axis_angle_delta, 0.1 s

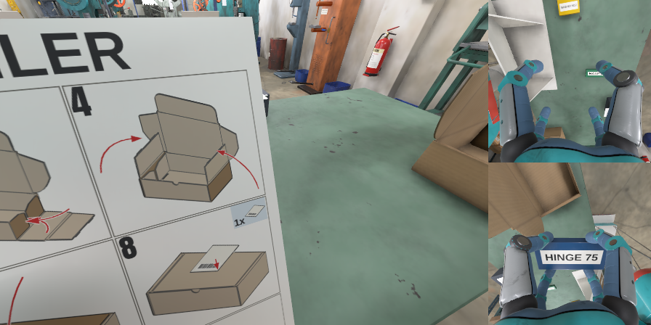R 353 -354 289, 0 0 -100, -68 73 0, 69, tips 0 -40 123, 40 0 123, 0 42 123, -42 0 123. L 365 240 323, 0 0 -100, 49 87 0, 100, tips 0 57 123, 57 0 123, 0 -57 123, -57 0 123. Base. Head 0 40. Camera 163 0 268, 76 0 -64, 0 -100 0

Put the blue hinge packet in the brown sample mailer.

right position: -0.7 -5.3 -2.5; rotation: -0.08 0.00 1.00 6.5; gripper: 5.4; thumb: 0.0 1.2 -0.3; index: -2.0 0.2 -0.5; middle: 0.0 -2.1 -0.5; ring: 1.9 0.2 -0.4
left position: 0.0 -0.2 0.1; rotation: 0.52 -0.85 0.00 0.2; gripper: 10.1; thumb: 0.0 0.0 0.0; index: 0.0 0.0 0.0; middle: 0.0 0.0 0.0; ring: -0.1 0.0 0.0
base: 0.1 0.0 0.1
